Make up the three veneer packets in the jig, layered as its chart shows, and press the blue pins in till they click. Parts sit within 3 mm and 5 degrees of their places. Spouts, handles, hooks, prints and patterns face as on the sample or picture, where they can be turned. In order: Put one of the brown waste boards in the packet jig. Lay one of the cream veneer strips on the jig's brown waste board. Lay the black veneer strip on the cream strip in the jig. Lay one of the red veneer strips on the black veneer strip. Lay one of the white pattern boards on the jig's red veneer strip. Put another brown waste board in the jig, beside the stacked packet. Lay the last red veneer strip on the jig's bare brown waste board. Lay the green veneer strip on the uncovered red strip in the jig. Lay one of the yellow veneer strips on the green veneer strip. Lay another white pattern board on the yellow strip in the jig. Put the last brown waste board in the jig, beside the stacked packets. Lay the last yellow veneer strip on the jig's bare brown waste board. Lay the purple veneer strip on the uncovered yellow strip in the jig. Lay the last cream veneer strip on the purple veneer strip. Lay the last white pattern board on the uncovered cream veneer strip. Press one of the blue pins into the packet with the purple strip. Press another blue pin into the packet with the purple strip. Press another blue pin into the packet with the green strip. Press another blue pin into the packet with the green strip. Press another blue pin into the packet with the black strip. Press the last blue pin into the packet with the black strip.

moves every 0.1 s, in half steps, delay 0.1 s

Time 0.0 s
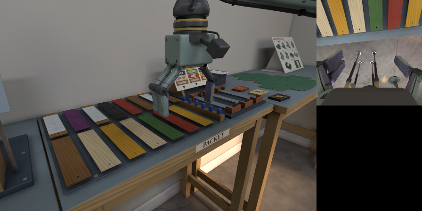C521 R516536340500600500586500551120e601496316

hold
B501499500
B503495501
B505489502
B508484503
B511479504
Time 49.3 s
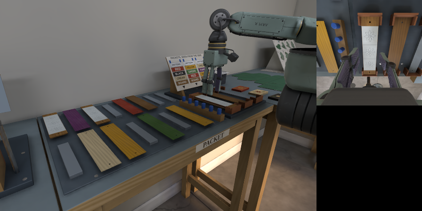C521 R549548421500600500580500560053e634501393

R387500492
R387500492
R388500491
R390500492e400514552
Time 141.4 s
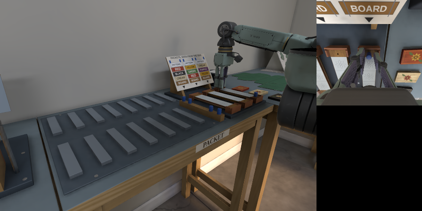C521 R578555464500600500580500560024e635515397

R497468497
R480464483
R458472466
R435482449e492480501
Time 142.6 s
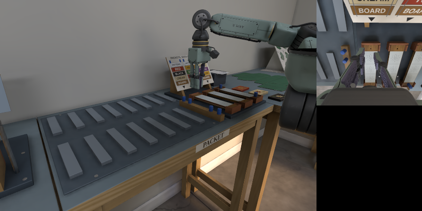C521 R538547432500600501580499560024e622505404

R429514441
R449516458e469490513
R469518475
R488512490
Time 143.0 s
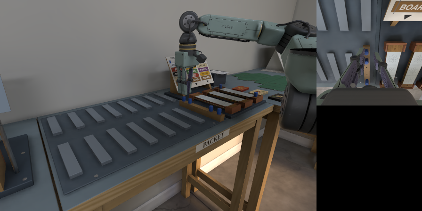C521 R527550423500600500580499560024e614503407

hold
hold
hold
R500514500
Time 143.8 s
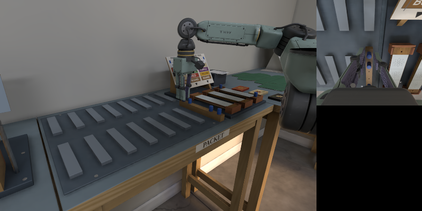C521 R526555422500600500580500560024e615506408

R500506500
hold
hold
R500490500
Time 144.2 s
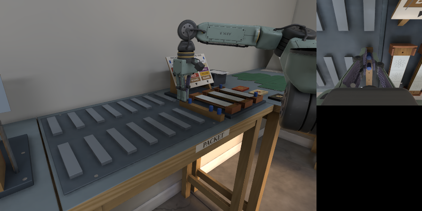C521 R526556422500600500580500560012e615506408

R500476500
R500462500
R505456504
R523460519
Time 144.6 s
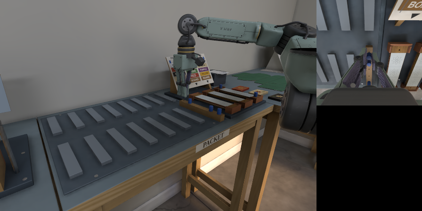C521 R526551422500600500580500560012e614504407

R545470537
R568480556
R580490569
R585498573
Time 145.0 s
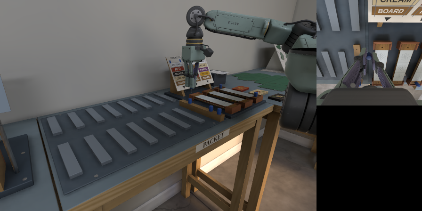C521 R537545431500600500580501560012e620504404

R585502573
R582506567e535510480
R571510559
R554516545
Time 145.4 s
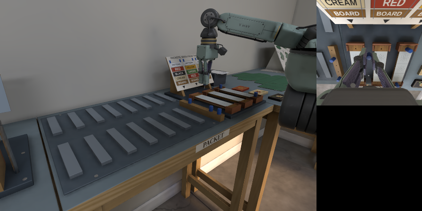C521 R554545446500600499580501560012e628507401

R530518527
R511512512
hold
hold
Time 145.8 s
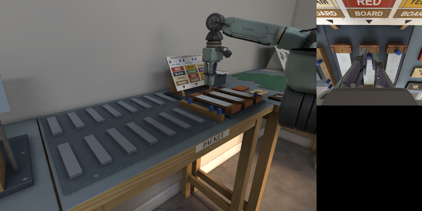C521 R560548451500600500580500560012e631510399

hold
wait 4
R498504499
R498510499
R500514500
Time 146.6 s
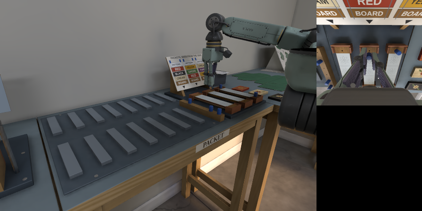C521 R560549451500600500580500560012e631510399

R500516500
R500518500
R500520500
R500522500
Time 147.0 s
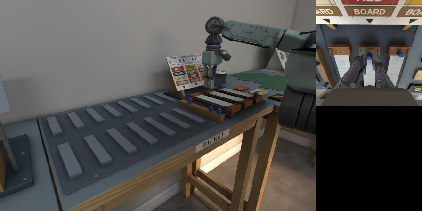C521 R560552451500600500580500560012e631511399

R498526499
R498524499
R500528500
R500528500
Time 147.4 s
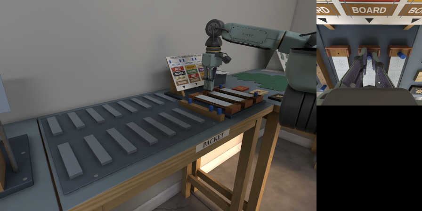C521 R560554451500600501580499560012e632512399

hold
hold
R498508499
R498498499
R498496499
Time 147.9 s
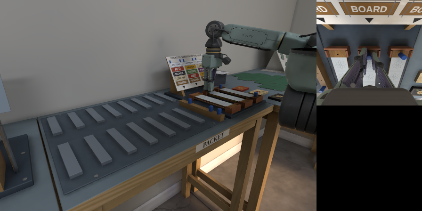C521 R560555451500600501580500560012e632513399

hold
hold
R498498499499500502513
hold
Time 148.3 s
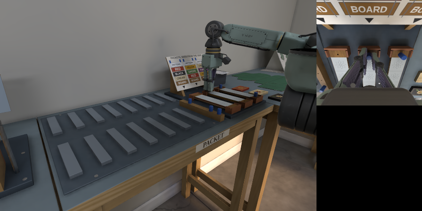C521 R560555451500600500580500560012e632513399

hold
hold
hold
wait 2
R502484501
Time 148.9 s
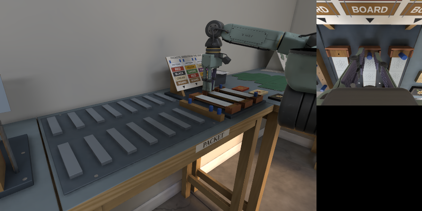C521 R560555451500600500580500560025e632513399

R500466497
R493464474
R486472444
R481482417
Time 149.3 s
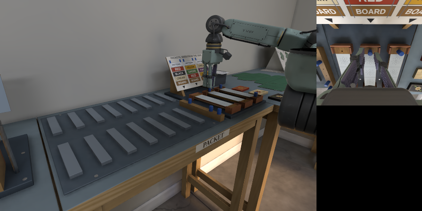C521 R559549449500600500580501560025e632510399

R476488397
R472496389500500500500
R472500383e514482480
R473502385
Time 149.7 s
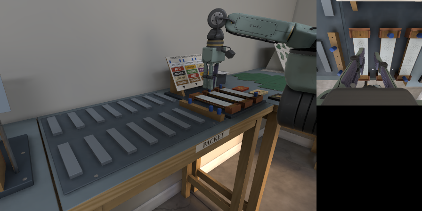C521 R555547429500600501580500560025e636508395

R474504387
R474508393
R475512402
R482518431
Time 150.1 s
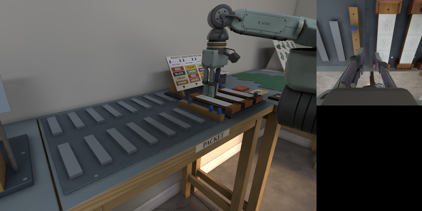C521 R549548406500600501580499560025e637504392

R489520460e494494501
R494514482
hold
hold
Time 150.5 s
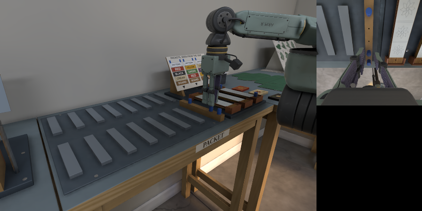C521 R547551395500600501580500560025e636502392

hold
R501514498
R501526496
R501528496
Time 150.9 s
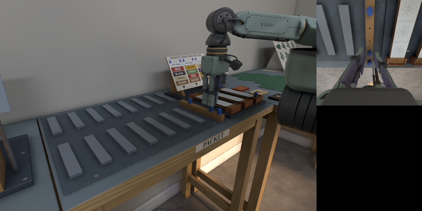C521 R547552395500600500580500560025e636503392

R500518500500498500476
R500510500
hold
R500502500
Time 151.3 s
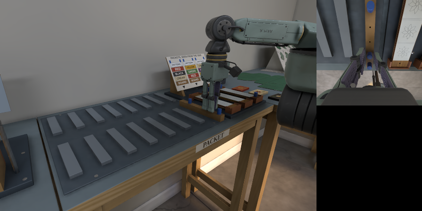C521 R547556395500600500579500561018e637505393

hold
hold
hold
hold
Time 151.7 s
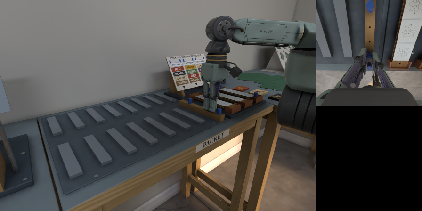C521 R547556395500600500579500561013e637505393

R498488499
R498476499
R498462499
R503456503
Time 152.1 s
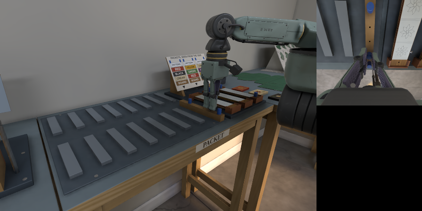C521 R547554395500600500579500561012e636504392

R525458513
R554470529e539510465
R578482544e556520448
R592492552e561508429
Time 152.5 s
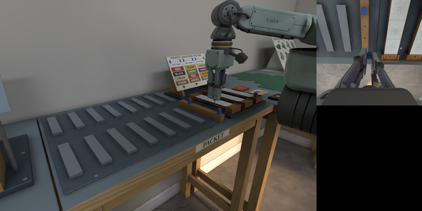C521 R552546398499600500579500561012e640504388

R602498556e560512425
R600500554e551520435
R594506552e541506435
R585510547e529496443
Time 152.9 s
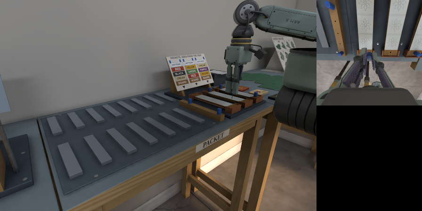C521 R572545409499600500579501561012e653508374

R560514534
R538518523
R515514510
hold
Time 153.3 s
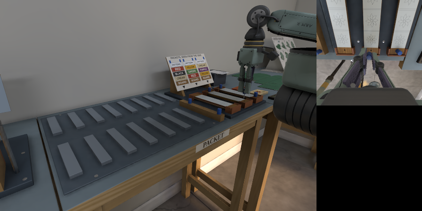C521 R586548416499600500579501561012e657510366

R500500500
hold
R500500500
hold
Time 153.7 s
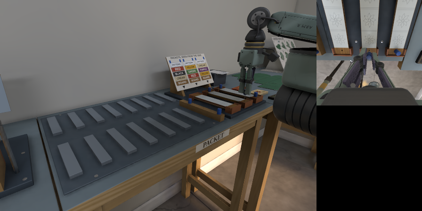C521 R586548417500600500579500561012e658510366

R501502498
R501508498
R501514498500502500500
R500514500
R500516500
